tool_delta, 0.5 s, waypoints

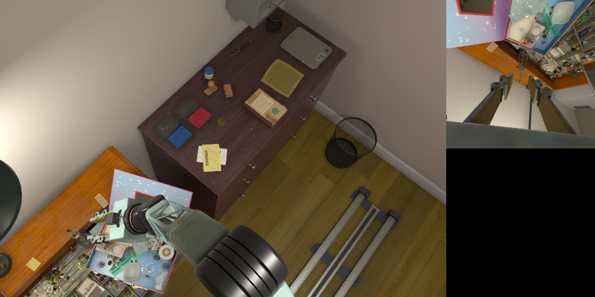R -350 1310 261, -67 74 3, -3 1 -100, 45. Base. Camera 1561, 5 92 39, 100 -6 0

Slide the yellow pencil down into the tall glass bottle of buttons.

R503500470499501500500 B500500500
